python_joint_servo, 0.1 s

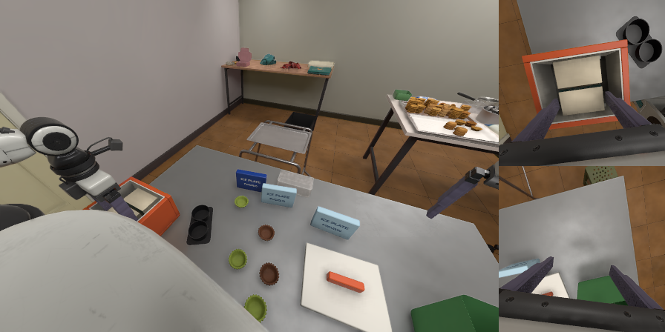R joints 98 36 -90 74 -85 96 -131, 558 -241 182, 0 0 -100, -19 -98 0, 128. L joints 81 135 -90 131 90 -82 5, 142 515 98, 0 1 -100, 16 -99 -1, 105. Torso joints 344. Base. Camera 139 49 521, 61 44 -66, 58 -81 0
right.servo_j([1.710, 0.634, -1.566, 1.290, -1.488, 1.681, -2.292])
right.gripper.move(0.128)
left.servo_j([1.422, 2.356, -1.563, 2.294, 1.578, -1.430, 0.095])
left.gripper.move(0.105)
torso.move(0.344)
base.move(0.000, 0.000, 0.000)

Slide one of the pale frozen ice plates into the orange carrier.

right.servo_j([1.712, 0.633, -1.566, 1.288, -1.487, 1.682, -2.293])
left.servo_j([1.429, 2.353, -1.415, 2.293, 1.677, -1.550, 0.103])
